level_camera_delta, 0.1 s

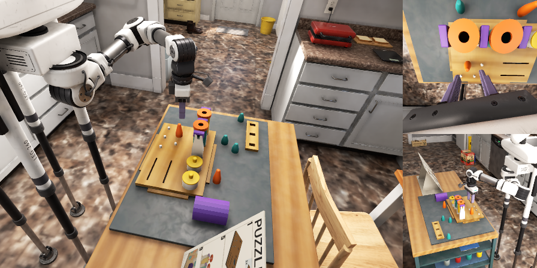R -35 512 710, 0 100 0, 6 0 -100, 42. Base. Camera 672, 4 66 75, 100 -7 0

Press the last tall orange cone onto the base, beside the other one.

R524470465500505500500 B500500500
